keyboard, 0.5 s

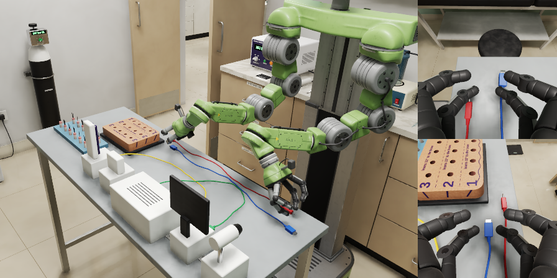R -130 737 1403, -48 70 54, 74 0 67, 44, tips 18 -30 131, 18 30 131, -18 21 146, -18 -21 146. L 286 737 945, 47 69 -54, -76 0 -65, 44, tips 18 30 130, 18 -30 130, -18 -21 147, -18 22 147. Base. Camera 799, 1 47 88, 100 -3 0

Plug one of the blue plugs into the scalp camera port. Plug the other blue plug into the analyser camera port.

R> d7 f12 s6 L> a14 f8 s24 e3
